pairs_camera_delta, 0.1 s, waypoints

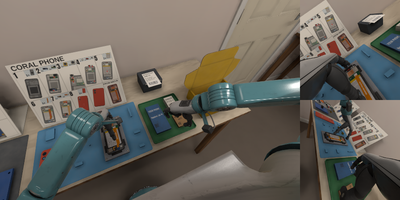R 111 88 551, 2 64 76, -85 -39 35, 40, tips 15 9 116, 15 85 117, 6 44 74. L -170 118 583, 19 66 73, 36 65 -67, 96, tips 16 12 123, 21 -103 125, 4 -102 125. Base. Head -23 52. Camera 587, 0 -62 -78

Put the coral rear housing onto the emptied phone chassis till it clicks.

R: position x=+0 y=+0 z=+0 grip=+1 thumb thumb_x=+0 thumb_y=+0 thumb_z=+0 index index_x=+0 index_y=+0 index_z=+0 middle middle_x=+0 middle_y=+0 middle_z=+0 | L: position x=+0 y=+1 z=+0 rotation rx=-0.1 ry=+0.1 rz=+0.0 thumb thumb_x=+0 thumb_y=+0 thumb_z=+0 index index_x=+0 index_y=-2 index_z=-1 middle middle_x=+0 middle_y=-4 middle_z=+0 | base forward=+0 left=+0 turn_left=+0.0 | head pan=+0.6 tilt=+0.0
